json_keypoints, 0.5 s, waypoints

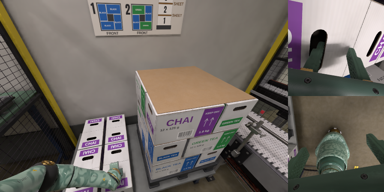R 272 -449 741, 0 1 -100, -65 -76 -1, 110. L 469 296 198, 50 27 -82, 72 41 57, 44. Base. Head 17 33. Camera 202 26 998, 80 25 -55, 29 -96 0
{"right": {"points": [271.8, -449.9, 860.7, 314.3, -399.4, 741.3, 229.9, -498.3, 740.1]}, "left": {"points": [409.9, 263.3, 296.9, 492.1, 309.2, 216.0, 446.6, 283.3, 180.0]}, "base": [0.0, 0.0, 0.000], "head": [0.298, 0.580]}

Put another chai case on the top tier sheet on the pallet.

{"right": {"points": [271.9, -449.9, 860.6, 314.3, -399.4, 741.2, 230.0, -498.3, 740.1]}, "left": {"points": [394.7, 254.4, 272.0, 489.0, 307.3, 212.9, 456.5, 289.0, 171.1]}, "base": [0.3, -0.1, 0.001], "head": [0.297, 0.577]}
